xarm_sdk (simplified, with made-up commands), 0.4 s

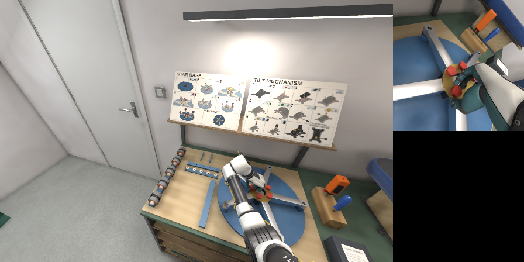R 448 -428 114, 0 0 -100, -29 -96 0, 28, tips 16 25 124, 24 68 125, 6 69 125, -10 40 62, -21 38 57. Base. Head -13 35. Camera 79 -23 817, 79 -18 -58, -22 -98 0
arm.set_servo_cartesian([447.6, -427.6, 113.8, -179.8, 0.0, -17.1])
arm.set_gripper_position(251)
arm.move_thumb(15.8, 25.0, 124.4)
arm.move_index(23.7, 68.1, 124.9)
arm.move_middle(6.3, 68.5, 125.4)
arm.move_ring(-9.8, 40.5, 62.4)
arm.move_little(-21.2, 38.3, 56.8)
base.move(0.0, 0.0, 0.0)
head.move(-12.7, 35.2)

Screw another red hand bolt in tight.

arm.set_servo_cartesian([445.8, -428.1, 114.7, -179.7, 0.0, 29.9])
arm.set_gripper_position(250)
arm.move_thumb(15.5, 24.8, 124.4)
arm.move_index(23.7, 69.2, 124.9)
arm.move_ring(-9.8, 40.5, 65.5)
arm.move_little(-21.2, 39.3, 59.8)
